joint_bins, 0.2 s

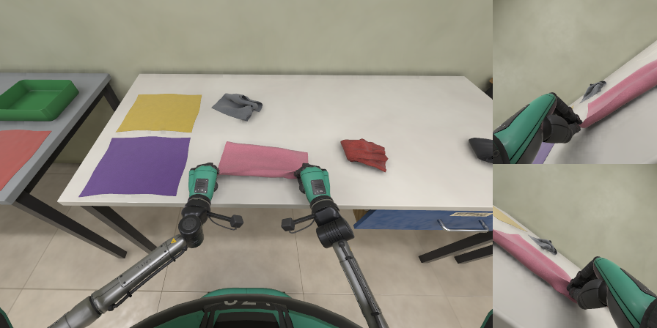R joints -19 7 -7 108 -33 -6 36, 473 -165 825, 69 7 -72, 72 7 69, 0, tips 14 46 122, 22 49 125, 3 51 126, -13 47 121, -27 49 110. L joints 0 29 -43 105 -66 -42 91, 477 100 827, 69 -3 -72, -72 3 -69, 0, tips 14 -46 123, 22 -51 126, 5 -46 124, -12 -47 122, -27 -49 109. Torso joints 311. Base. Head 0 49. Camera 104 0 1359, 61 0 -79, 0 -100 0

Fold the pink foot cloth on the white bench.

124 124 132 127 126 138 126 0 128 128 128 128 128 128 128 128 128 128 128 128 128 128 128 125 128 127 128 119 127 135 0 128 128 128 128 128 128 128 128 128 128 128 128 128 128 128 128 128 128 128 128 128
